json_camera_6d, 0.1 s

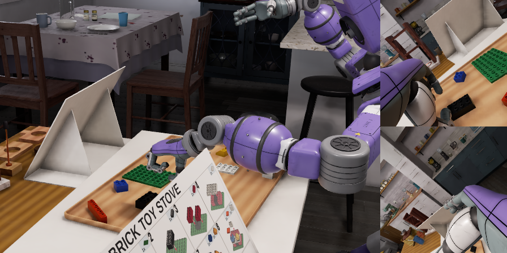R 200 -356 1817, -54 45 -71, -82 -9 56, 96, tips 15 -12 123, 21 106 124, 4 106 125, -13 107 122. L -69 126 1404, -26 86 44, 83 43 -34, 17, tips 17 -25 107, 17 -69 108, 6 -44 75, -10 -40 66. Base. Camera 680, 3 -94 -33
{"right": {"position": [0.200, -0.356, 1.817], "rotation": [-0.186, -0.886, -0.424, -0.823, -0.095, 0.560], "gripper": 0.096, "thumb": [0.015, -0.012, 0.123], "index": [0.021, 0.106, 0.124], "middle": [0.004, 0.106, 0.125], "ring": [-0.013, 0.107, 0.122]}, "left": {"position": [-0.069, 0.126, 1.404], "rotation": [0.486, -0.280, 0.828, 0.835, 0.430, -0.344], "gripper": 0.017, "thumb": [0.017, -0.025, 0.107], "index": [0.017, -0.069, 0.108], "middle": [0.006, -0.044, 0.075], "ring": [-0.010, -0.040, 0.066]}, "base": [0.000, 0.000, 0.000]}

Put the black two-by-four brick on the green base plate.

{"right": {"position": [0.200, -0.356, 1.818], "rotation": [-0.186, -0.886, -0.424, -0.823, -0.095, 0.560], "gripper": 0.096, "thumb": [0.015, -0.012, 0.123], "index": [0.021, 0.106, 0.124], "middle": [0.004, 0.106, 0.125], "ring": [-0.013, 0.107, 0.122]}, "left": {"position": [-0.076, 0.132, 1.409], "rotation": [0.478, -0.282, 0.832, 0.851, 0.383, -0.359], "gripper": 0.013, "thumb": [0.016, -0.028, 0.105], "index": [0.018, -0.061, 0.105], "middle": [0.006, -0.044, 0.072], "ring": [-0.010, -0.040, 0.064]}, "base": [0.000, 0.000, 0.000]}
